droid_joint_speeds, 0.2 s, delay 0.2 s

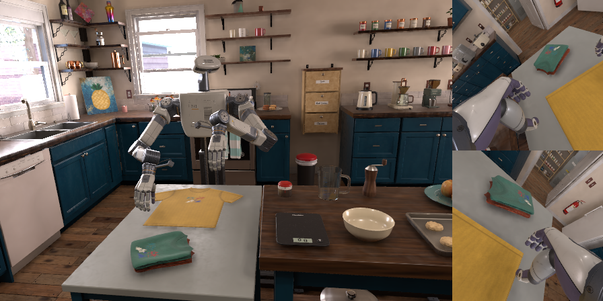R joints 47 22 -46 76 23 -70 38, 690 -154 884, 0 0 -100, 100 -2 0, 58, tips 15 11 124, 21 84 126, 4 85 125, -12 85 122, -28 86 109. L joints 58 28 -45 99 35 -94 43, 628 143 1050, -1 0 -100, -100 2 1, 51, tips 15 -14 125, 21 -80 126, 4 -80 125, -12 -81 122, -28 -82 109. Torso joints 746. Base. Camera 1918 366 1481, -96 -12 -27, -12 99 -4

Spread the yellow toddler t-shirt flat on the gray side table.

[-0.02, -0.03, -0.01, -0.08, -0.03, 0.07, 0.00, 0.43, -0.001, -0.004, 0.000, 0.000, 0.000, 0.000, 0.000, 0.000, 0.000, 0.000, -0.005, 0.000, 0.000, -0.006, 0.000, -0.11, -0.07, -0.19, -0.34, -0.13, 0.43, 0.00, 0.49, 0.000, 0.000, 0.000, 0.000, 0.000, 0.000, 0.000, 0.000, 0.000, 0.000, 0.000, 0.000, 0.000, 0.000, 0.000, 0.002, 0.000, 0.000, 0.00]
